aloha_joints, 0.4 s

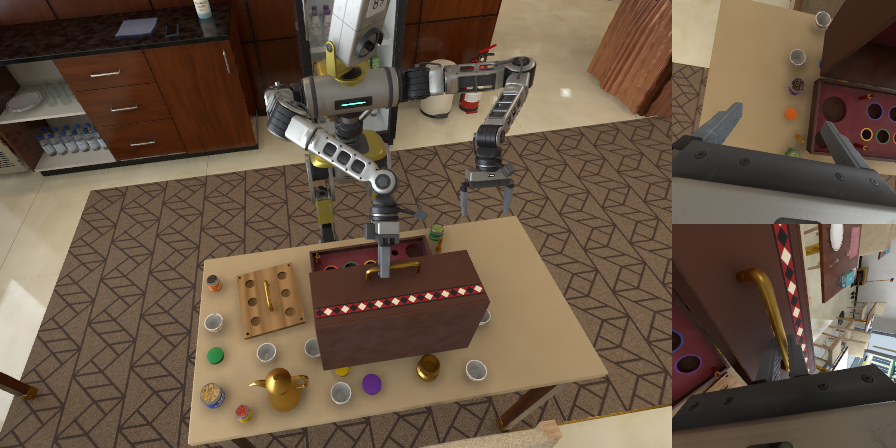R joints 115 0 -124 61 -97 59 -19, 670 -34 333, 70 -14 -70, 71 -2 71, 12. L joints 122 72 -123 117 -102 61 43, 475 313 258, 48 -4 -87, -9 -100 0, 110. Torso joints 448. Base. Camera 1144 -186 1105, -64 6 -77, 16 99 -5
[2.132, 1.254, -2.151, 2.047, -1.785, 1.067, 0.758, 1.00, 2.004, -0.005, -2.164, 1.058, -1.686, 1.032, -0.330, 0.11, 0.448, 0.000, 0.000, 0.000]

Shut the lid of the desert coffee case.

[2.132, 1.254, -2.151, 2.047, -1.785, 1.067, 0.757, 1.00, 2.171, 0.106, -2.149, 1.541, -1.722, 1.126, -0.033, 0.06, 0.448, 0.000, 0.000, 0.001]
